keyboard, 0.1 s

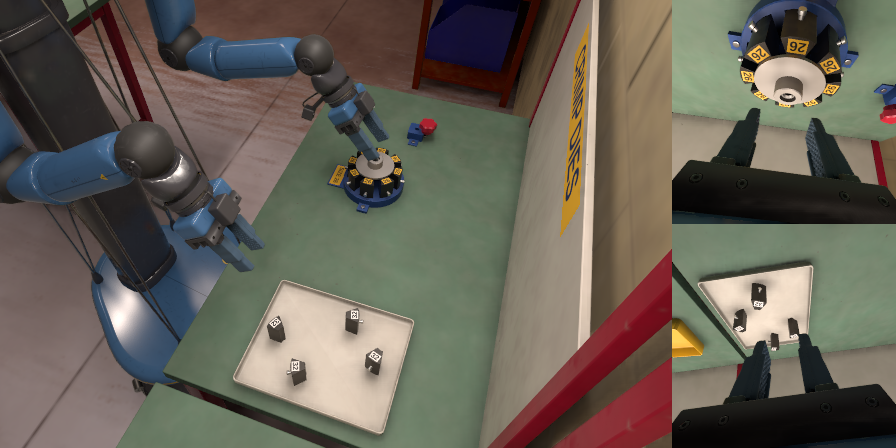R -140 617 440, 51 85 -15, 28 0 96, 34. L 84 676 765, 57 79 -23, 38 0 92, 53. Camera 800, 0 78 63, 100 0 0

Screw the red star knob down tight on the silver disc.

R> a1 r9 L> r9
